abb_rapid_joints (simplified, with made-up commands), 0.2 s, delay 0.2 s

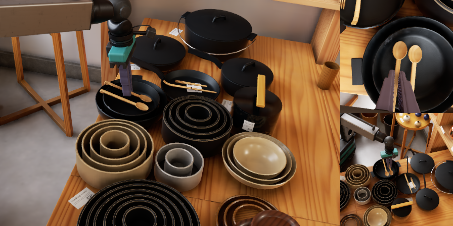R joints -93 81 251 -6 -76 49, 33 783 43, 9 9 -99, 71 -71 0, 9. Torso joints 335. Camera 879 245 787, -59 50 -63, 58 81 9
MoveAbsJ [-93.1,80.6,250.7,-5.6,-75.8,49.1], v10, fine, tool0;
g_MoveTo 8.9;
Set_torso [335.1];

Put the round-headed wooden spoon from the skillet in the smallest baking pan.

MoveAbsJ [-93.1,80.2,251.8,-5.6,-75.3,49.2], v30, fine, tool0;
g_MoveTo 21.9;
